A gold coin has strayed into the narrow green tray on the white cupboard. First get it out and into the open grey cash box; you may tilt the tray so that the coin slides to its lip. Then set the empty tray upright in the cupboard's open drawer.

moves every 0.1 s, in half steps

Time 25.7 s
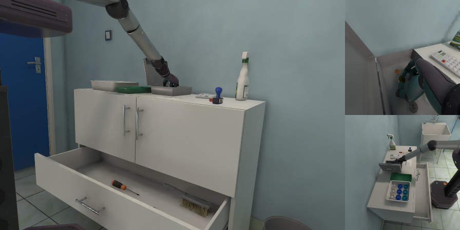C510 R499519590486583554595497530010t517529606i518563608m506544565r490542557l478541552e437426493

R496550498
R498528497502500499500
R498512497
hold
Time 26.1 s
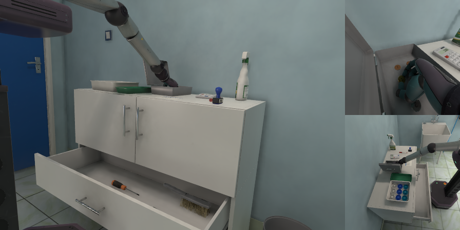C510 R499524590487583554595496530010t517529606i518563608m506544565r490542557l478541552e437433493

hold
hold
Rt499501499i501496499
Ri500499500
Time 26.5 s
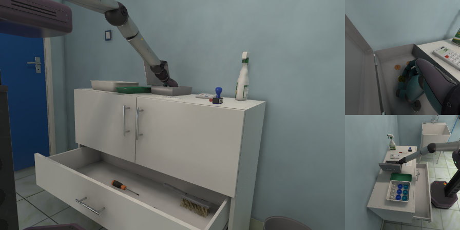C510 R499524590487583554595496530010t517529606i518563608m506544565r490542557l478541552e437433493

Rt500499500i500501500
Rt500496500i499503499
Rt500495501i499504500
Rt500498500i499505500m500499504r500499503l500499502
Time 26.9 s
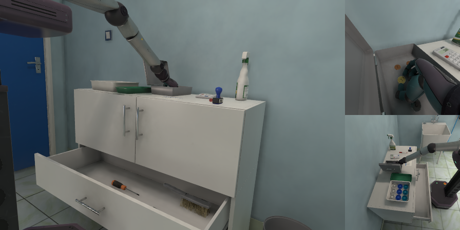C510 R499524590487583554595496530015t517525606i517566608m506544565r490542557l478541552e437433493

Ri500503500m500500506r501497503l500500503
Rm500500506r500499506l500499503
R500494497m500500505l500500503
R500472497m500500504
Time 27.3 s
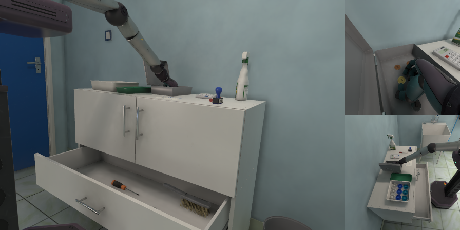C510 R499524590487583554595496530016t517525606i517569608m506544572r490540563l478540556e437433493

R500444497r500500502l500500502
R499412498m500500501r500500502
R499396498
R499402498l501500501
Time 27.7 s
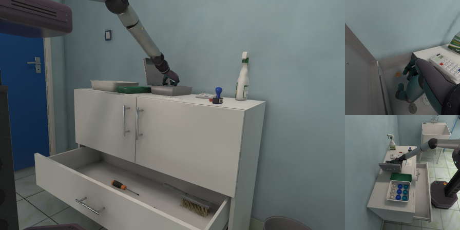C510 R499512590487583555595496530016t517525606i517569608m506544574r490540566l478540558e437420494

R498424497
R498456497l501499501
hold
R500492497
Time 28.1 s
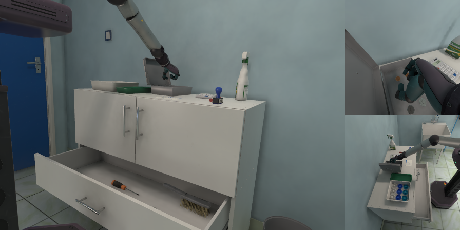C510 R498503590487583554595496530016t517525606i517569608m506544574r490540566l479539559e436412493

hold
Rl500500501
hold
Rt500500501i499501502m500500501
Rt501494509i499508511m499501512r500500503l501499501
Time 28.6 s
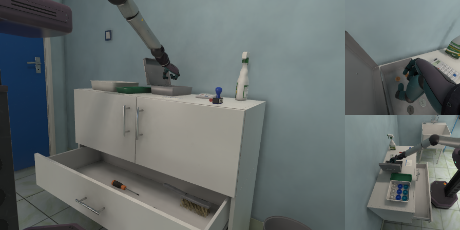C510 R499502590487583554595496530016t517525606i517569608m506544574r490540566l478539560e436411493

Rt501482517i500522517m498510532r500501525l502497513
Rt501472516i502528513m498539546r498526550l499509538
Rt498471507i504523505m499559536r497557549l493541546
Rt498482500i504511500m500550516r497558527l492564526
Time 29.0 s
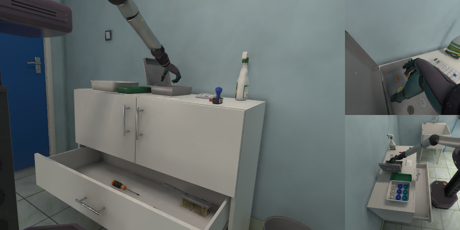C510 R499502590487583554595496530088t517493625i519601625m504591626r487579622l475563608e436411493

Rt497491498i503506499m500525502r500540505l492551504
Rm500508499r501517498l500522495
Rr501507499l501507497
R498498497t500503501i500497501m500497500r500499499l501500500
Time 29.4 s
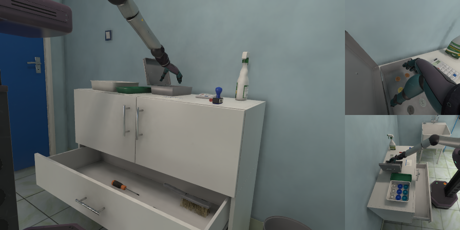C510 R499502590487583554595496530096t515488623i521605624m504606625r488606622l472601604e436411493

R485494481500504500500t500511501i500488501m500488500r500489500l500494503
R470486460498510501500t500511501m500488500r500489500l500492504
R450476435498518504500t500512500i500490499m500488500r500489500l501491504
R437468415498524504500t500511500i500490500m500488500r500489500l501489502
